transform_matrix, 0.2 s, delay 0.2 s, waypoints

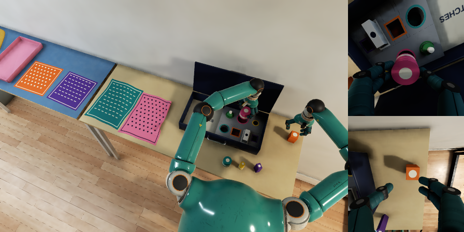R 560 -279 125, 1 1 -100, -11 -99 -1, 53, tips 0 -36 145, 12 34 146, -12 35 147. L 609 -10 130, -1 0 -100, 59 80 0, 49, tips 0 33 145, 12 -32 147, -12 -32 146. Base. Camera -173 132 1329, 47 17 -87, 27 -96 -4
right matrix: 0.994 -0.109 0.008 0.560 -0.109 -0.994 0.007 -0.279 0.008 -0.008 -1.000 0.125; gripper: 0.053; thumb: 0.000 -0.036 0.145; index: 0.012 0.034 0.146; middle: -0.012 0.035 0.147
left matrix: -0.804 0.595 -0.007 0.609 0.595 0.804 0.004 -0.010 0.007 -0.001 -1.000 0.130; gripper: 0.049; thumb: 0.000 0.033 0.145; index: 0.012 -0.032 0.147; middle: -0.012 -0.032 0.146
base: 0.000 0.000 0.000

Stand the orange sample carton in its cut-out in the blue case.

right matrix: 0.994 -0.108 0.010 0.565 -0.108 -0.994 0.003 -0.298 0.009 -0.004 -1.000 0.113; gripper: 0.054; thumb: 0.000 -0.035 0.145; index: 0.012 0.035 0.146
left matrix: -0.804 0.595 0.002 0.610 0.595 0.804 0.003 -0.010 0.000 0.004 -1.000 0.128; gripper: 0.034; thumb: 0.000 0.023 0.143; index: 0.012 -0.023 0.145; middle: -0.012 -0.024 0.145
base: 0.000 0.000 -0.001
